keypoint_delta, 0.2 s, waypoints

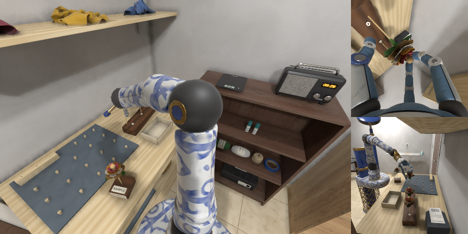R -274 403 613, -36 53 77, -24 -85 47, 60, tips 0 -82 146, 14 7 149, -14 7 148. Base. Camera 1504, 0 65 76, 100 0 0

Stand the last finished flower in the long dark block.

R496512502496488507504512493t500501500i497499499m504500499 B500500500
